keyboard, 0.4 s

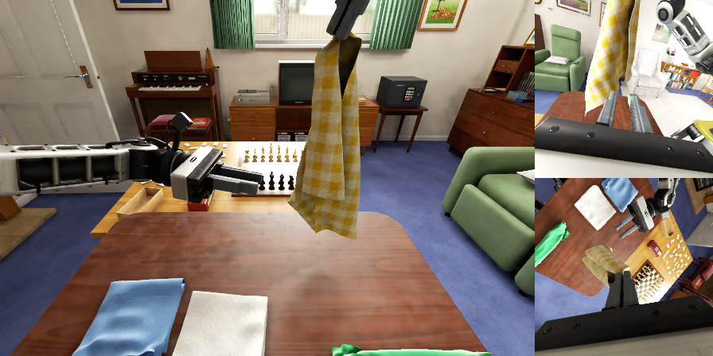R 89 -4 347, -32 92 24, -79 -39 47, 2. L -25 225 354, 98 10 -18, -18 -1 -98, 24. Base. Head 0 31. Camera 1297, 0 52 85, 100 0 0

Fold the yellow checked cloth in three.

R> a2 s1 i1 q3 l1 L> d13 r3 w3 e6 l1
